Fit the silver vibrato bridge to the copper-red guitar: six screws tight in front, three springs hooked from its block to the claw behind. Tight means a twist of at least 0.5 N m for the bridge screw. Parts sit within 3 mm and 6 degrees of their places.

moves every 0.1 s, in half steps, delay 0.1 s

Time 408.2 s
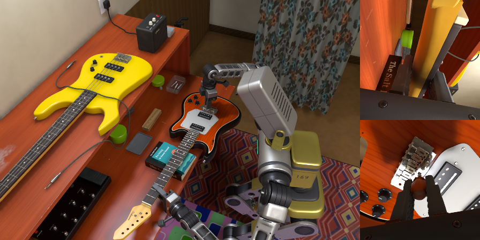C547 R530820572496600495520496402017e597786598 L467821452432502573503400505022e555824361

R500506500497624492500
R500506500497624492500
R501506501495624490500
R501506501494624492500
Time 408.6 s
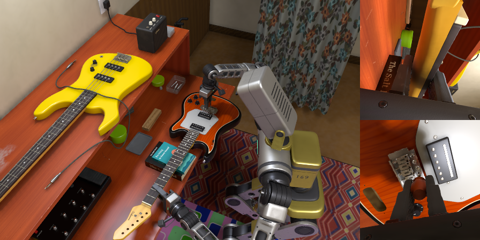C547 R530820572496600496436494424017e597786598 L467821452432502573503400505022e555824361

R501506501495624493500
R500506500497624492500
R500506500494624492500
R500506500495624493500
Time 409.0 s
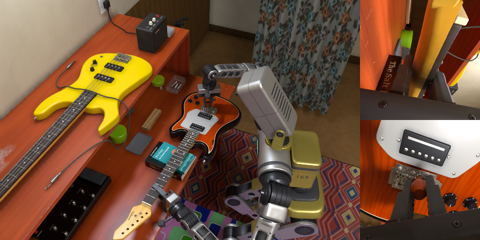C547 R530820572497600496400497503017e597786598 L467821452432501573503400505022e555824361

R500506500495624493500
R500506500495616493500
R500504500497574494500
R500504500499530499500
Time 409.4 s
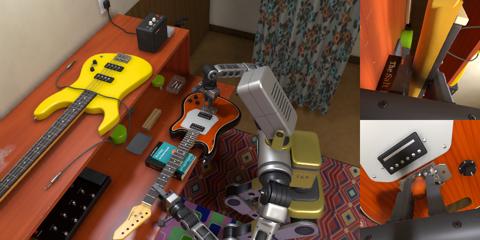C547 R530820572497600496430501571017e597786598 L467821452432501573503400505022e555824361

hold
hold
R500500500501454501500
R500494500502404504500
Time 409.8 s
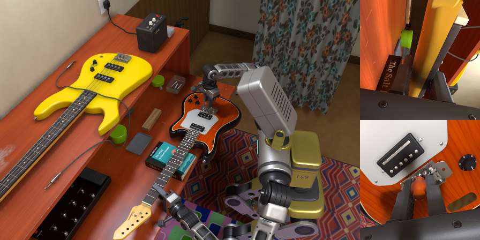C547 R530820572497600495435502576017e597786598 L467821452432501573503400505022e555824361

R500494500503382506500
R499498499503382506500
R499500499503382506500
R497500500502382507500
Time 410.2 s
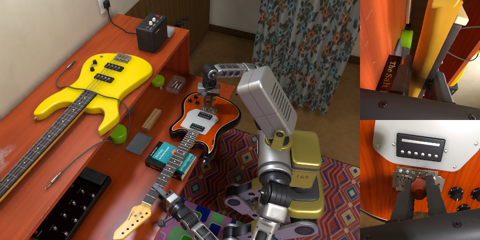C547 R530819572498600495400498500017e596786598 L467821452432501573503400505022e555824361

R500500500502382507500
R500500500503380506500
R499500499503380506500
R497500500503382506500
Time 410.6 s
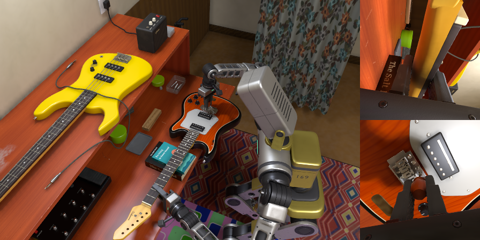C547 R530819572498600495438495422017e596786598 L467821452432501573503400505022e555824361

R500500500505382507500
R500500500502382507500
R500500500503382506500
R500500500503382506500
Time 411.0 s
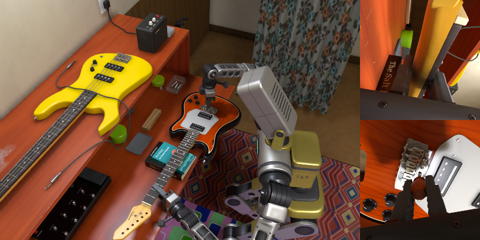C547 R530819572497600495522496403017e596787598 L467821452432501573503400505022e555824361

R500500500503380506500
R500502500503380506500
R499502499503382506500
R499500499503382506500
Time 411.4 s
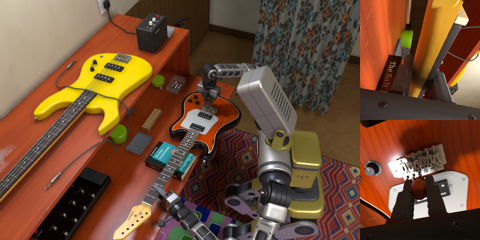C547 R530819572497600495590500457017e596787598 L467821452432501573503400505022e555824361

R500500500503380506500
R500500500503380506500
R500500500503382506500
R500500500503382506500
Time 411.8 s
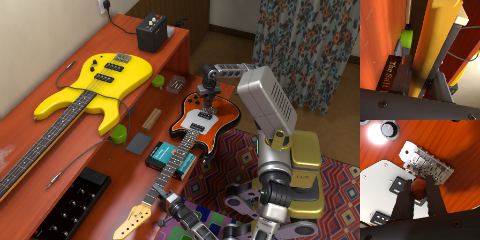C547 R530819572497600495594504533017e596787598 L467821452432501573503400505022e555824361

R500500500503382506500
R500500500503382506500
R499502501503382506500
R499506501502398504500
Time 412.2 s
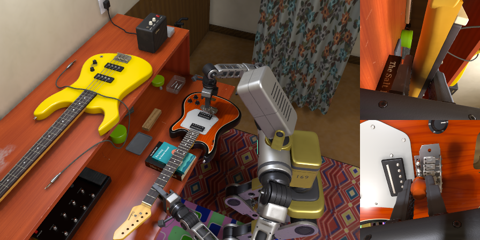C547 R530819572497600495523505597017e596787598 L467821452432501573503400505022e555824361

R499508499500480500500
R500506497498568496500
R499504499497610494500
R499506499497622494500
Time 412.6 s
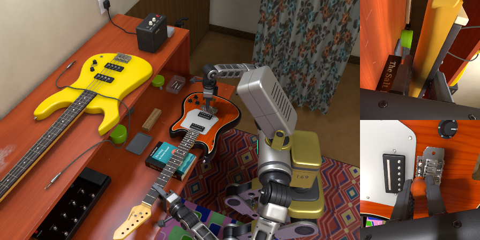C547 R530820572497600495525506597017e596787598 L467821452432501573503400505022e555824361

R499504499498624493500
R499504499498624493500
R499504499498624493500
R499504499498624493500
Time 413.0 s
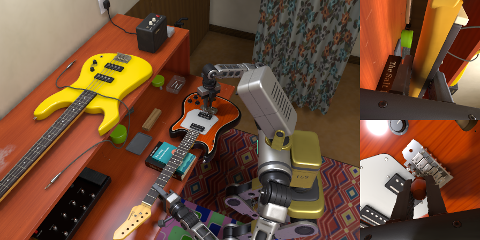C547 R530820572497600495586505551017e597787598 L467821452432502573503400505022e555824361

R499504499498624493500
R499504499498624493500
R497504500498624493500
R497504500497624492500
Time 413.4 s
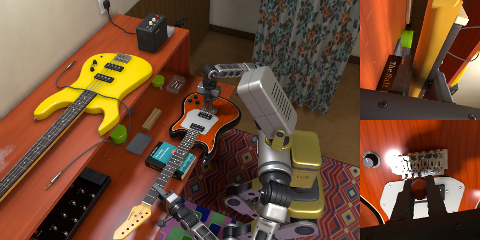C547 R530820572497600495593501464017e597786598 L467821452432502573503400505022e555824361

R497504500497626492500
R499504501497626492500
R499504501497624492500
R499504501497624492500
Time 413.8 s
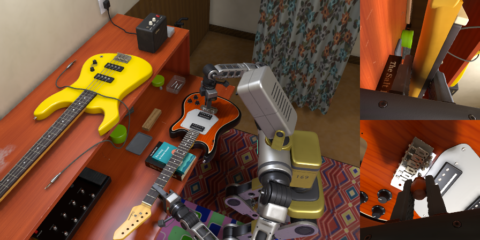C547 R530820572496600495519495402017e597786598 L467821452432502573503400505022e555824361

R499504501497624492500
R499504501497624492500
R500504500497624492500
R500504500497624492500
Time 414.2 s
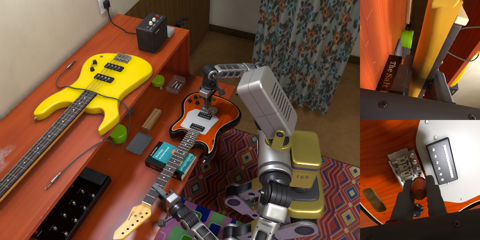C547 R530820572497600495436494424017e597786598 L467821452432502573503400505022e555824361

R501504501495624493500
R501504501495624493500
R500504500494624492500
R500504500494624492500
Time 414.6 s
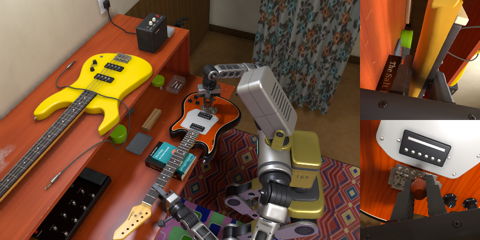C547 R530820572497600496400497502017e597786598 L467821452432501573503400505022e555824361

R500504500495624493500
R500504500495616493500
R500504500497576494500
hold
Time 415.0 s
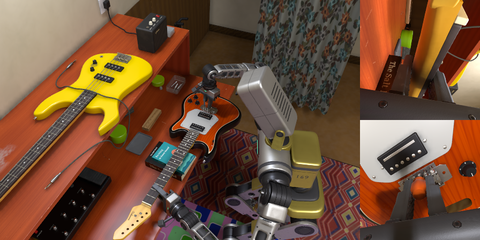C547 R530820572497600495434502575017e597786598 L467821452432501573503400505022e555824361

hold
hold
R500498500500456503500
R500494500502406504500
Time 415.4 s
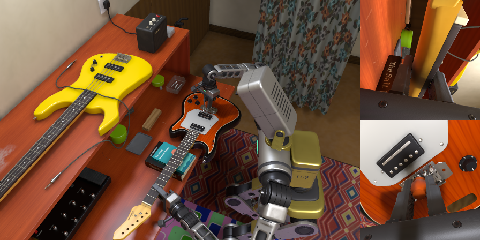C547 R530820572497600495435502576017e597786598 L467821452432501573503400505022e555824361

R500494500503384506500
R500498500503382506500
R500500500503380506500
R499500499503380506500e497506500
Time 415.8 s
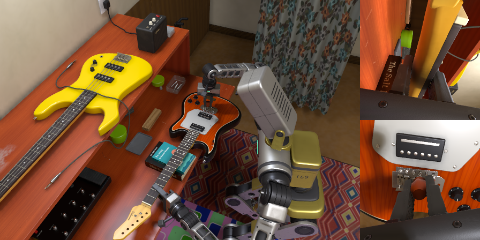C547 R530819572498600495400498500017e596786598 L467821452432501573503400505022e555824361

R499500499502382507500
R500500500502382507500
R500500500503382506500
R499500499503382506500
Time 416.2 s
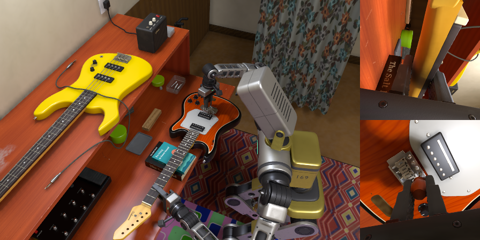C547 R530819572497600495438494422017e596787598 L467821452432501573503400505022e555825361

R497500500503380506500
R499500501502380507500
R500500500502382507500
R500500500505382507500
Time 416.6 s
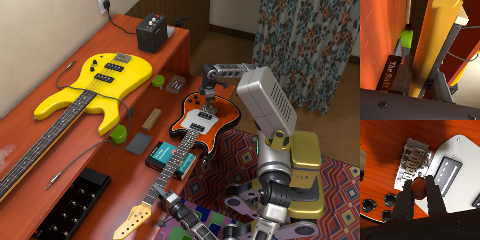C547 R530819572497600495523495403017e596787598 L467821452432501573503400505022e555825361

R500500500505382507500
R500500500503382506500
R500500500503380506500
R499502499503380506500
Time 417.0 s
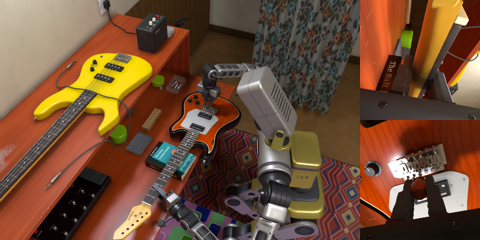C547 R530819572497600495590501457017e596787598 L467821452432501573503400505022e555825361

R499500499503382506500
R500500500503382506500
R500500500503382506500
R500500500503382506500
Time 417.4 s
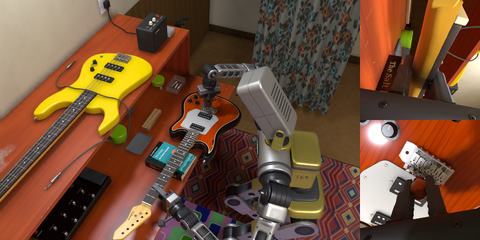C547 R530819572497600495590505543017e596787598 L467821452432501573503400505022e555825361

R500500500503380506500
R500502500503380506500
R500504500503382506500
R500506500503398506500
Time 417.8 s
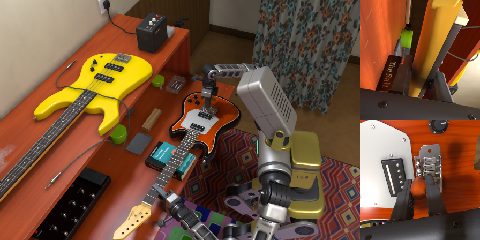C547 R530820572497600495522506597017e596787598 L467821452432501573503400505022e555825361

R500506500501480501500
R499504499498570496500
R499504499497612494500
R499504499498622493500
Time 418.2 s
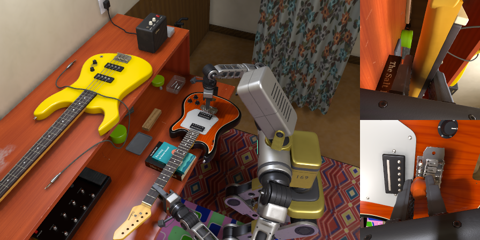C547 R530820572497600495526506596017e597787598 L467821452432501573503400505022e555825361

R499504499497622492500
R497504500497622494500
R499504499498622493500
R497504500498624493500
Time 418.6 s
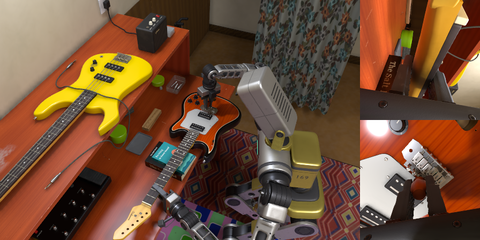C547 R530820572497600495586505550017e597787598 L467821452432502573503400505022e555825361

R499504501498624493500
R499504501498624493500
R499504501498624493500
R499504501497622492500
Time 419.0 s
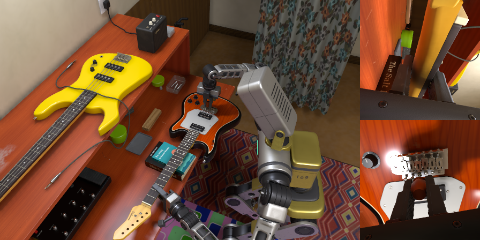C547 R530820572497600495588500453017e597787598 L467821452432502573503400505022e555825361

R499504501497622492500
R500504500497624492500
R500504500497624492500
R500504500497622492500
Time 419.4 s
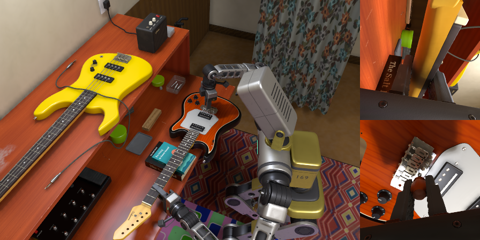C547 R530820572497600495530496405017e597787598 L467821452432502573503400505022e555825361

R500504500497622492500
R500504500497624492500
R500504500497624492500
R500504500497622492500
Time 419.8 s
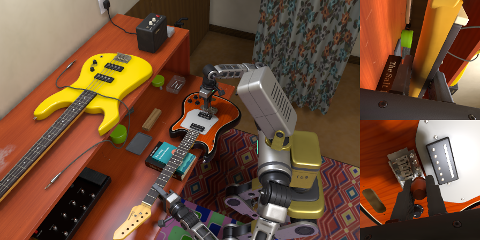C547 R530820572496600496435494424017e597786598 L467821452432502573503400505022e555825361

R500504500495622493500
R500504500495624493500
R500504500495624493500
R500504500495622493500
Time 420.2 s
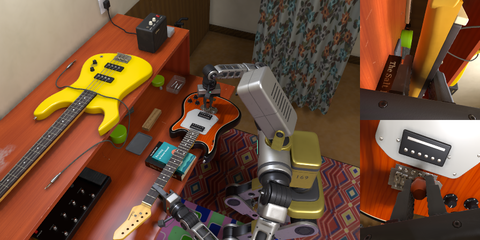C547 R530821572497600496400497504017e597786598 L467821452432501573503400505022e555825361

R500504500495622493500
R500504500495614493500
R499504499497574494500
hold
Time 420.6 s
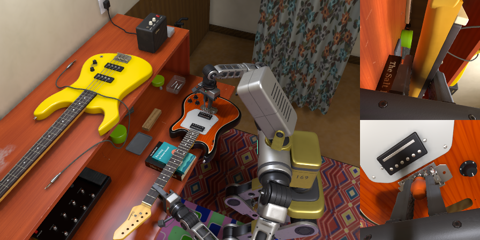C547 R530821572497600495434501575017e597786598 L467821452432501573503400505022e555825361

R499504499499508499500
hold
hold
R500498500500452503500
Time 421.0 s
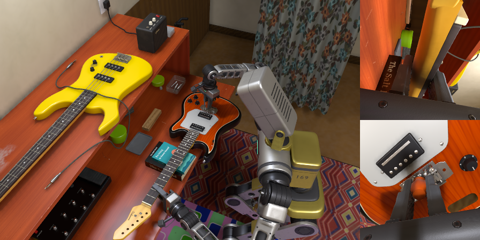C547 R530821572497600495439502579017e597786598 L467821452432502573503400505022e555825361

R500494500502402504500
R500494500503384506500
R499496499503382506500
R499498499503382506500
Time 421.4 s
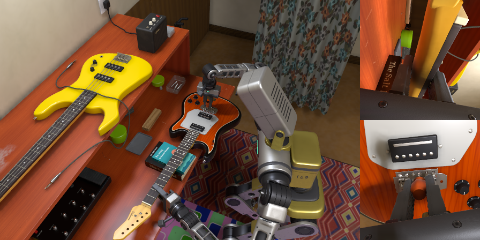C547 R530820572497600495406499533017e597787598 L467821452432501573503400505022e555825361

R497500500503382506500
R499500501502382507500
R500500500502380507500
R500500500505380507500
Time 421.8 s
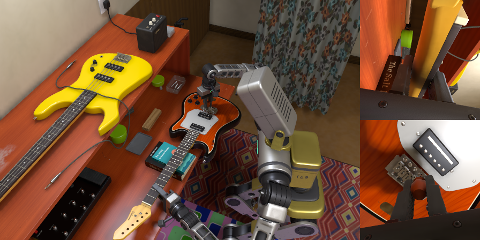C547 R530820572498600495422495438017e596787598 L467821452432501573503400505022e555825361

R499500499505382507500
R499500499503382506500
R500502500503382506500
R500500500503382506500
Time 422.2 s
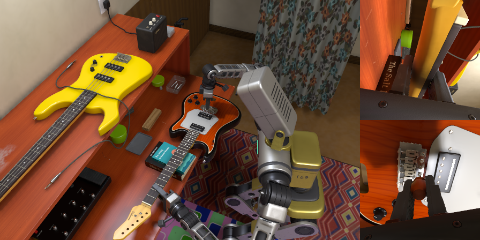C547 R530820572497600495500495400017e596787598 L467821452432501573503400505022e555825361

R500500500503380506500
R499500499503380506500
R500500500503382506500
R500500500503382506500
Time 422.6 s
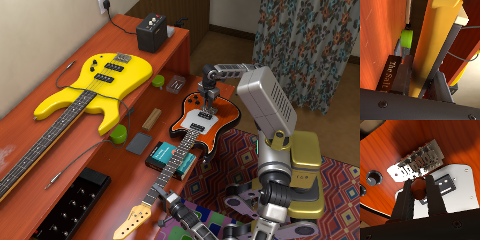C547 R530820572497600496578499438017e596788598 L467821452432501573503400505022e555825361

R500500500503382506500
R500502500503382506500
R500502500502380504500
R500500500503380506500
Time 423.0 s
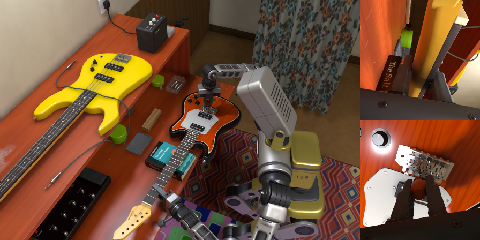C547 R530820572497600495597504522017e596787598 L467821452432501573503400505022e555825361

R500498500503382506500
R500500500503382506500
R500502500503382506500
R500504500503382506500
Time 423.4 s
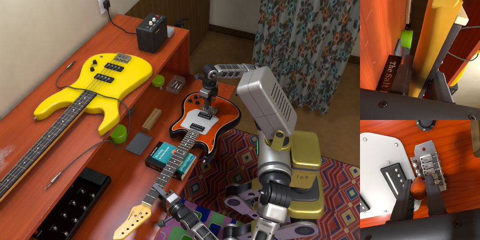C547 R530820572497600495544506590017e596788598 L467821452432501573503400505022e555825361

R500504500503396506500
R497506500500480500500
R499506499498570496500
R499504499497610494500
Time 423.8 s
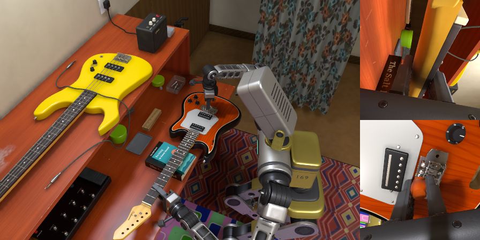C547 R530821572498600495506505600017e596788598 L467821452432501573503400505022e555825361

R499504499497620494500
R499504499497624494500
R499504499498624493500
R499504499498622493500
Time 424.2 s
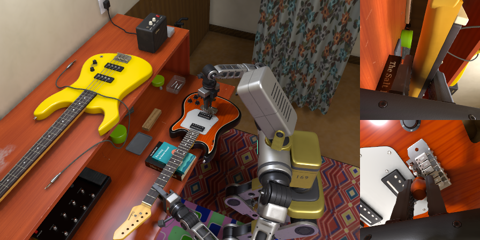C547 R530821572497600495580506559017e597787598 L467821452432501573503400505022e555825361

R499504499498622493500
R499504499498624493500
R497504500498624493500
R499504501498622493500
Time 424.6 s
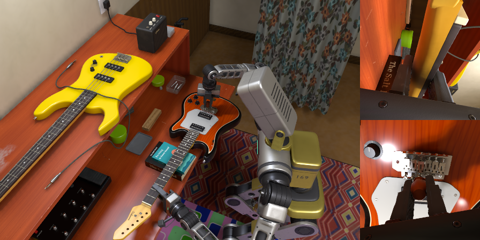C547 R530821572497600495597502474017e597787598 L467821452432502573503400505022e555825361

R499504501498622493500
R499504501498624493500
R499504501497624492500
R499504501497622492500
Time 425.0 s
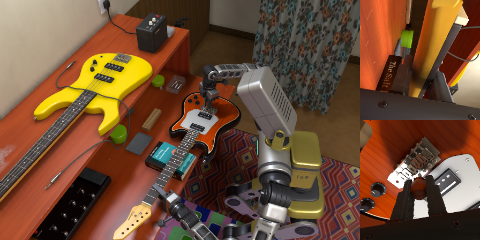C547 R530821572496600495540497409017e597786598 L467821452432502573503400505022e555825361

R499504501497622492500
R499504501497624492500
R499504501497624492500
R500504500497624492500
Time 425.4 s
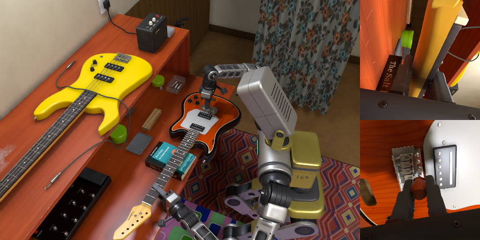C547 R530821572496600495454494412017e597786598 L467821452432502573503400505022e555825361

R501504501497624492500
R501504501497622492500
R501504501495622493500
R500504500495624493500
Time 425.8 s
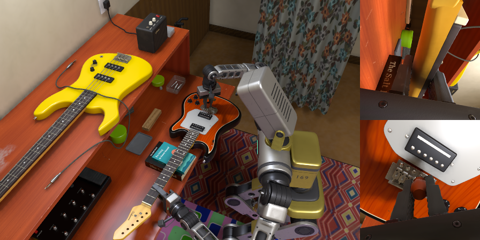C547 R530821572496600496402496481017e597786598 L467821452432502573503400505022e555825361

R500504500494624492500
R500504500494622492500
R500504500495614493500
R500502500497574494500
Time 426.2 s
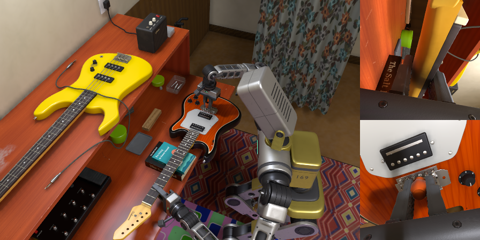C547 R530821572497600496423500564017e597786598 L467821452432501573503400505022e555825361

R500502500497530497500
hold
hold
R500498500501454501500
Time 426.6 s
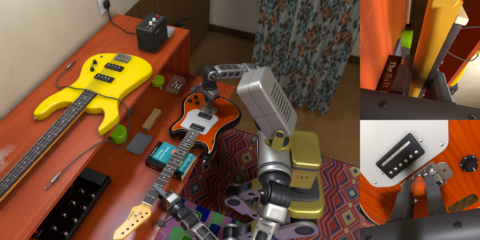C547 R530821572497600495438502579017e597786598 L467821452432501573503400505022e555825361

R500496500502404504500
R499496501503382506500
R499498501503382506500
R499498499503382506500
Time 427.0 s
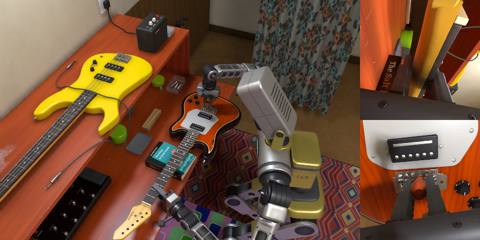C547 R530820572498600495402499522017e597787598 L467821452432501573503400505022e555825361

R499500499502382507500
R499500499502380507500
R500500500503380506500
R500500500503382506500
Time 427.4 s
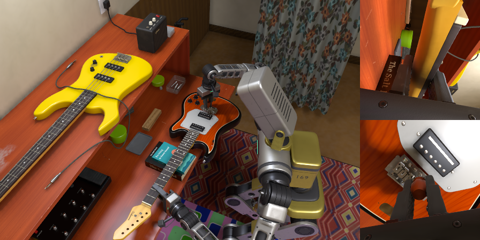C547 R530820572498600495422495437017e597787598 L467821452432501573503400505022e555825361

R497500500503382506500
R499500499502382507500
R500500500502382507500
R500500500505380507500e499506499
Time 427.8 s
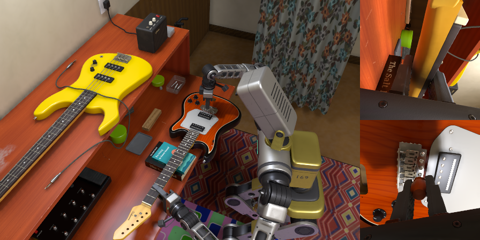C547 R530820572498600495489495401017e596787598 L467821452432501573503400505022e555825361

R499500499503380506500
R500500500503382506500
R500500500503382506500
R500500500503382506500
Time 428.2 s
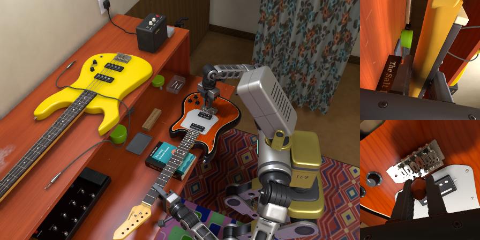C547 R530820572497600495578499438017e596788597 L467821452432501573503400505022e555824361

R500500500503382506500
R500500500503380506500
R500500500503380506500
R500500500503382506500
